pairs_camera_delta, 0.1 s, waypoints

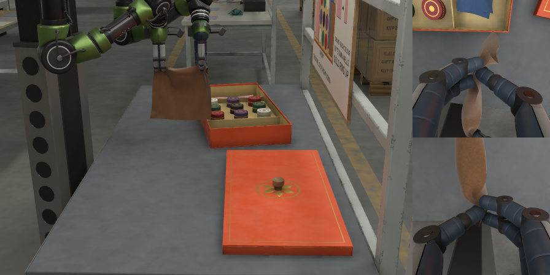R -154 -233 1864, 2 94 34, 5 34 -94, 0, tips 0 -5 142, 12 6 144, -12 7 144. L -16 -238 1868, 2 94 34, 5 34 -94, 0, tips 0 2 144, 12 -6 147, -12 -12 143. Base. Camera 1480, -2 -94 -34

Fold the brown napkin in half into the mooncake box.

R: position x=+34 y=-6 z=+4 rotation rx=+0.0 ry=-1.0 rz=-0.4 thumb thumb_x=+0 thumb_y=+15 thumb_z=-9 index index_x=+0 index_y=-12 index_z=-6 middle middle_x=+0 middle_y=-11 middle_z=-5 | L: position x=+34 y=-7 z=+9 rotation rx=+0.2 ry=-0.9 rz=-0.6 thumb thumb_x=+0 thumb_y=-22 thumb_z=-14 index index_x=+0 index_y=+23 index_z=-12 middle middle_x=+0 middle_y=+8 middle_z=-4 | base forward=+0 left=+0 turn_left=+0.0
